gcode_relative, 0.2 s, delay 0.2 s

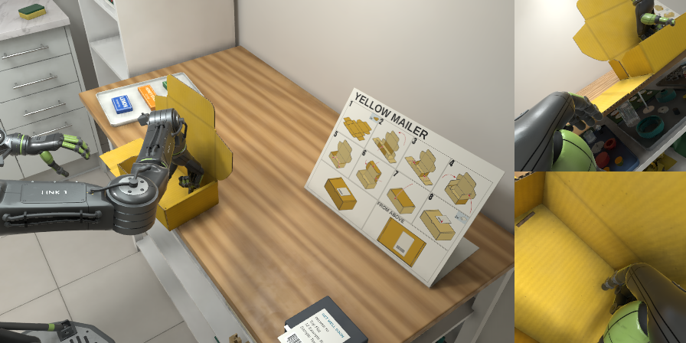R 511 -80 900, -43 -13 -89, 88 15 -45, 68, tips 15 -12 123, 15 98 126, 6 44 75, -10 40 66, -22 39 60. L 335 248 852, 51 -32 -80, -77 25 -59, 73, tips 15 -3 125, 21 -91 125, 4 -91 125, -12 -92 121, -27 -91 108. Base. Camera 170 -977 1761, 42 64 -65, 83 -55 0

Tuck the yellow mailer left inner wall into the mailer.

T1 G91 G1 X0.0 Y0.0 Z0.0 A0.0 B0.0 C0.0 S65.0
T2 G91 G1 X20.2 Y-6.8 Z-3.6 A0.0 B0.0 C0.0 S73.1
